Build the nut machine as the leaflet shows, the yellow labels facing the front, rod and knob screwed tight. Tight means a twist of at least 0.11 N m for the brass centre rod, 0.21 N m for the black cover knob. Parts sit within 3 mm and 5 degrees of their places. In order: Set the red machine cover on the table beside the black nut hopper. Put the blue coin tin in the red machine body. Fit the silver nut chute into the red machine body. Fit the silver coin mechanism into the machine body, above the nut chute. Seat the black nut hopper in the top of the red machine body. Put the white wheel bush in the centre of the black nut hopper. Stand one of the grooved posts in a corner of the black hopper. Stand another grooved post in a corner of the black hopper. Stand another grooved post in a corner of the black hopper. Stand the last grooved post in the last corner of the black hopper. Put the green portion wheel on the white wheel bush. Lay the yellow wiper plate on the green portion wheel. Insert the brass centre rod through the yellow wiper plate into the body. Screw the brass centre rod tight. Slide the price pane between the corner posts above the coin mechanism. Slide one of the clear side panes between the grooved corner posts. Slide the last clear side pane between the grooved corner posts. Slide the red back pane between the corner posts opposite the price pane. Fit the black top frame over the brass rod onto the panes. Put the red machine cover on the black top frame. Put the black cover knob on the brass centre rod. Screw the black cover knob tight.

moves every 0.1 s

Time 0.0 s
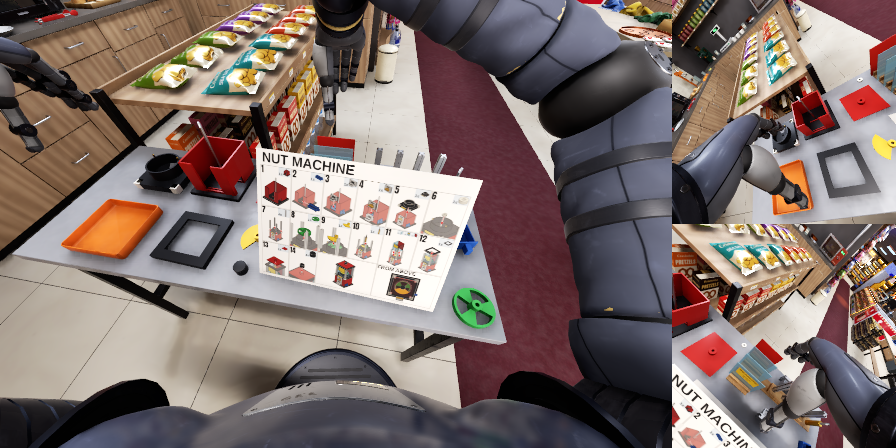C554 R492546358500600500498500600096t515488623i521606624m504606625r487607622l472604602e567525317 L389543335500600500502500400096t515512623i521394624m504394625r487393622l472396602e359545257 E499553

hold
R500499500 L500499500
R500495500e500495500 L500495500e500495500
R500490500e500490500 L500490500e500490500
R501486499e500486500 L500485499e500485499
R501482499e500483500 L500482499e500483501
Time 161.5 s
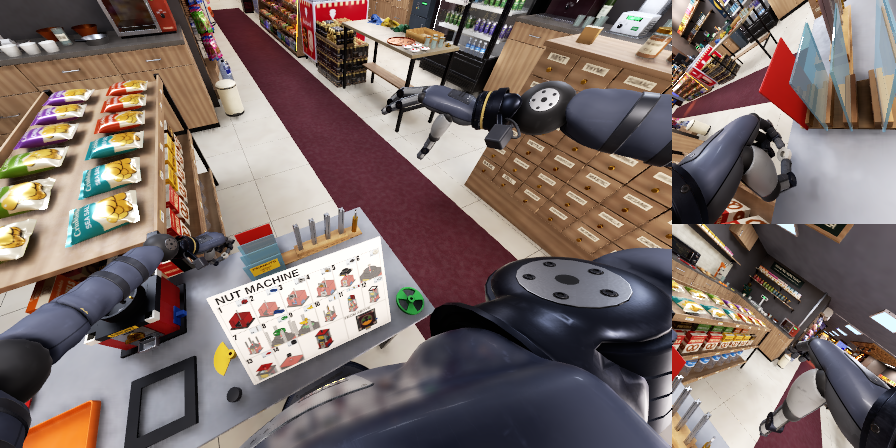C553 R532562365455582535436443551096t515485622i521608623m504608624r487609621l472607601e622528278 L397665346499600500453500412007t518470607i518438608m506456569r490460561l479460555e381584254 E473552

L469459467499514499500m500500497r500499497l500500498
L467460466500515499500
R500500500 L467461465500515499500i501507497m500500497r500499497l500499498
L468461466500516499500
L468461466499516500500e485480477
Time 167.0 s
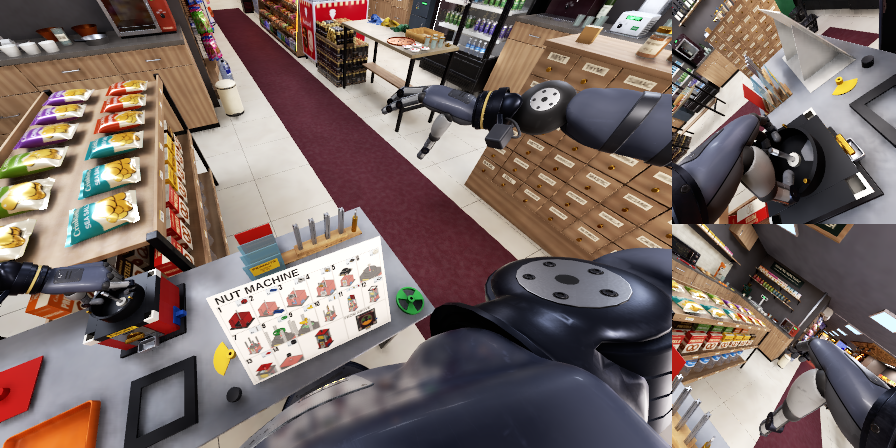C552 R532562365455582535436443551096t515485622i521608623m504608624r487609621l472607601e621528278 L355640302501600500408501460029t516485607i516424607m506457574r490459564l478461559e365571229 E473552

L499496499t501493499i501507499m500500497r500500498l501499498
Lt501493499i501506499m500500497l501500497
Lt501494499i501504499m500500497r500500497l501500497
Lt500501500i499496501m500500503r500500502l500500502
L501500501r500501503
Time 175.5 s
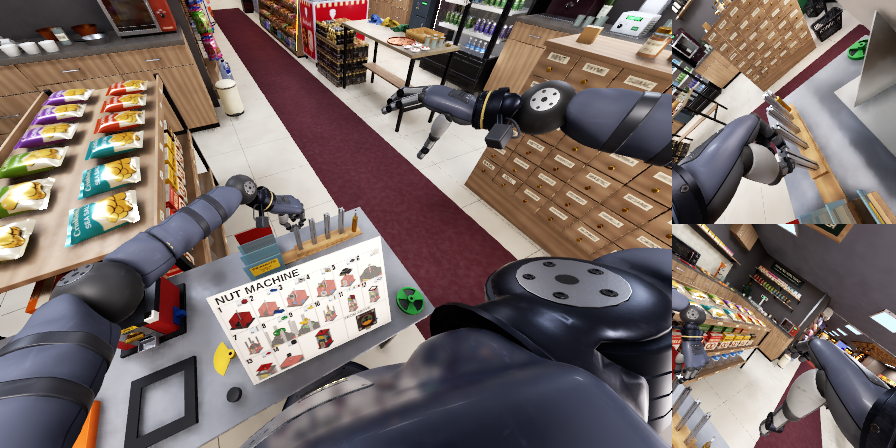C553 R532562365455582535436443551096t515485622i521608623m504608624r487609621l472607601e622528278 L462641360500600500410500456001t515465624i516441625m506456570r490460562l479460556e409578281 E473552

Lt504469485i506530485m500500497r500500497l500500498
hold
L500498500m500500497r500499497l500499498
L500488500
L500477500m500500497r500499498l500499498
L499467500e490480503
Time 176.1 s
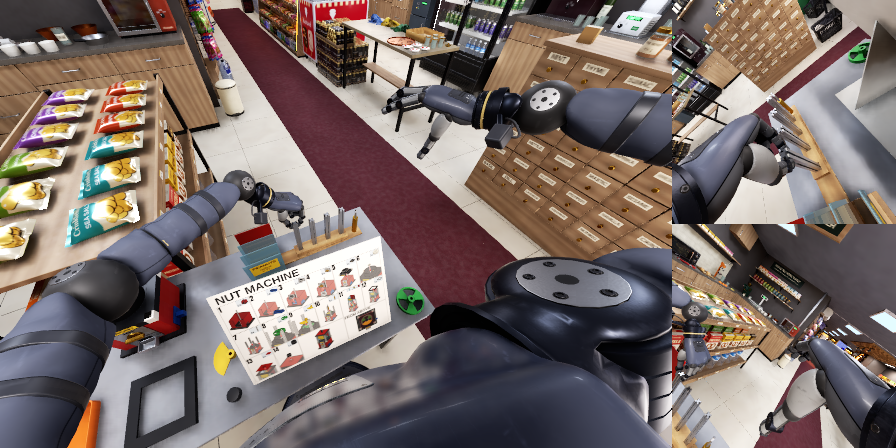C553 R532562365455582535436443551096t515485622i521608623m504608624r487609621l472607601e622528278 L462636360500600500410500455001t515465624i516441625m507456565r490459558l478459553e407576281 E473552

L499460500500499500500
L500451500499496499500t504470486m500499499r500499499l500499499
L500444499499492498500
L499439499499489498500e484468497
L496440498499488497500r499498499e484465496
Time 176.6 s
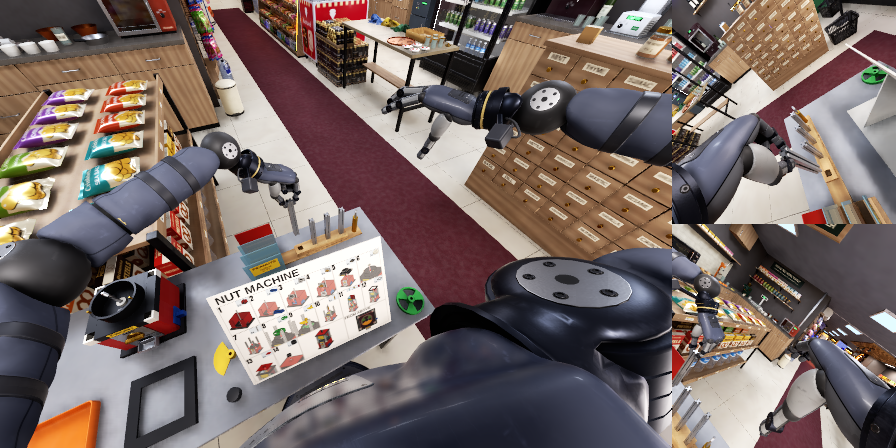C553 R532562365455582535436443551096t515485622i521608623m504608624r487609621l472607601e622528278 L461609360502600499416501446001t515465624i516441625m507455563r490458556l478458551e400561281 E473552

L485444493499487497500
L472452487499486496500
L459464480500486496500
L449476475500485496500e459489463
L445486474500484496500e461493456
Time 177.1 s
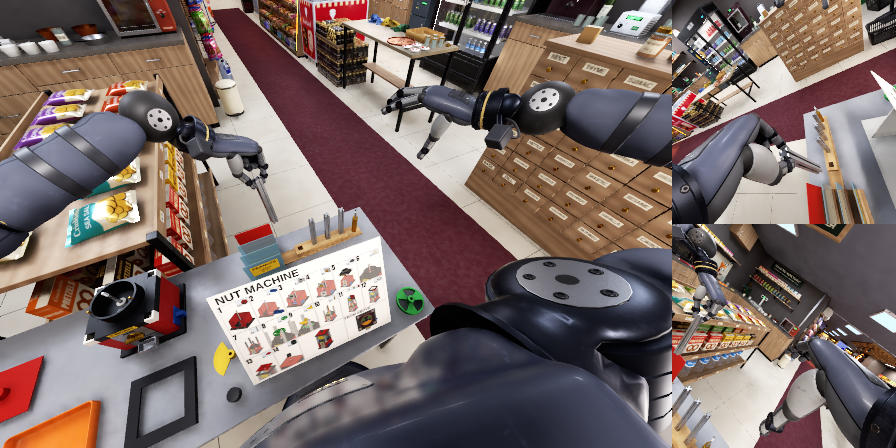C553 R532563365455582535436443551096t515485622i521608623m504608624r487609621l472607601e621528278 L448587353508600500431506428001t515465624i516441625m507455563r490457556l478458551e382549267 E473552

L444493473500484496500e464498453
L445497473500484496500e468502451
L445499473501484496500e472502449
L445500473501484496500
L444500473501483496500
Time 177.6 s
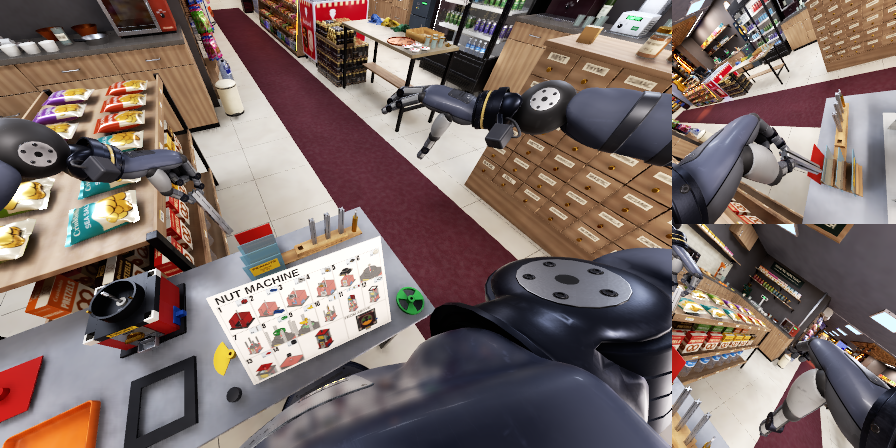C553 R532562365455582535436443551096t515485622i521608623m504608624r487609621l472607601e622528278 L414584337516599507461512409001t515465624i516441625m507455563r490457556l478458551e365549240 E473552

L444500472501483496500
L444500472502483496500
L445500473502483496500e493499451
L445500473502484497500e497498455
L445500473502484497500e499498456
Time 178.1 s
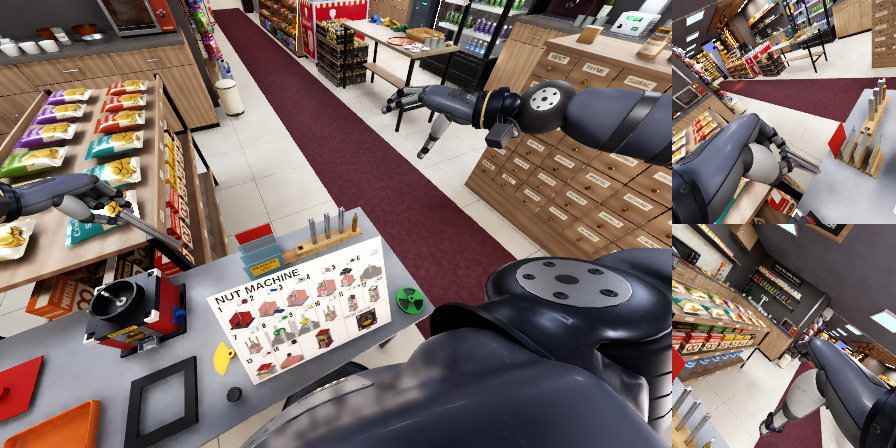C552 R532562365455582535436443551096t515485622i521608623m504608624r487609621l472607601e622528278 L384584322520597516493518402001t515465624i516441625m507455563r490457556l478458551e360551213 E473552

L445500472502484497500
L445500472503485497500
L445500473503485498500
L445500473502485498500
L445501473502486498500
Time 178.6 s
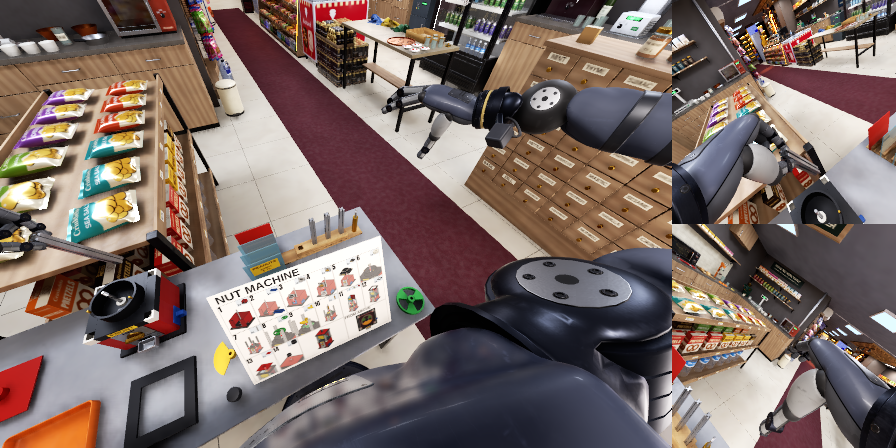C552 R532562365455582535436443551096t515485622i521608623m504608624r487609621l472607601e622528278 L353584308518595527523522405001t515465624i516441625m507455563r490457556l478458551e362550193 E473552

L445501473503487499500
L448505474503488499500
L462519481502490499500
L478535489501493500500
L491541495501496500500
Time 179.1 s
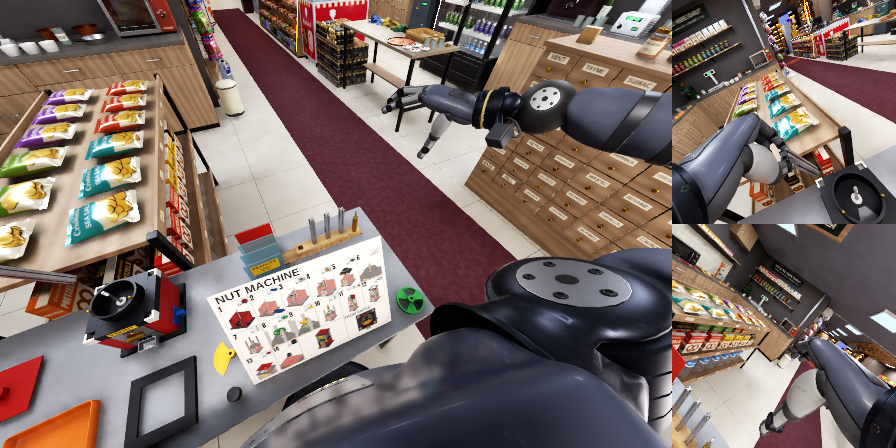C552 R532562365455582535436443551096t515485622i521608623m504608624r487609621l472607601e622528278 L330592296514593534542526413001t515464624i516441625m507455563r490457556l478458551e364550186 E473552

L498540499
L500532500
L501524500
L500512500
hold
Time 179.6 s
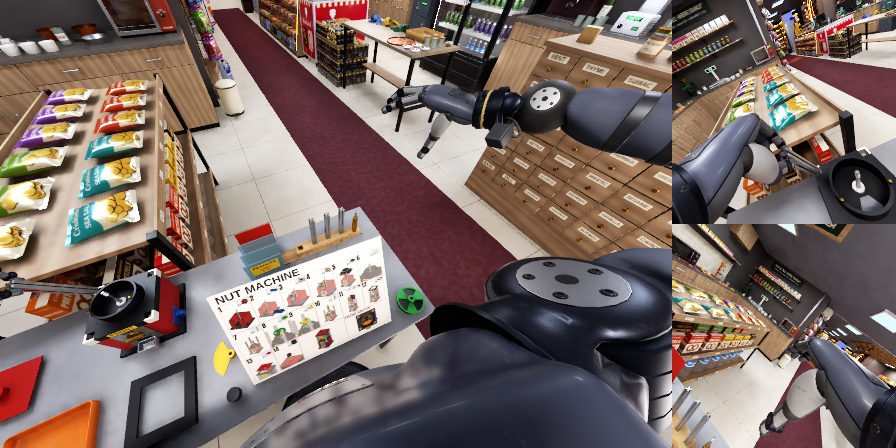C552 R532562365455582535436443551096t515485622i521608623m504608624r487609621l472607601e622528278 L329608296514593535543526413001t515464624i516441625m507455563r490457556l478458551e364553187 E473552

hold
L501499500
hold
hold
L500499500503499498500
